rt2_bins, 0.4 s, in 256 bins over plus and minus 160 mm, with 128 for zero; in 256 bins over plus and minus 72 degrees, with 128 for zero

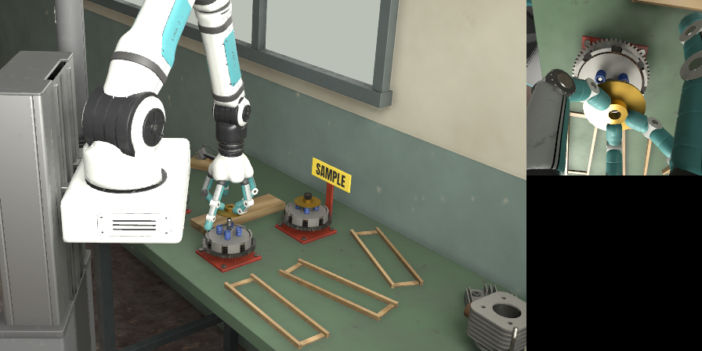R 253 373 123, 0 1 -100, 98 -18 0, 23, tips 0 -20 132, 96 -31 141, 12 16 133, -11 16 133, -103 -33 138. Base. Camera 228 -1237 904, 6 92 -39, 100 -5 4

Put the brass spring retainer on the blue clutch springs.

0 127 125 118 128 128 128 241 128 128 128 128 128 128 128 128 128 128 128 128 128 128 128 128 128 128
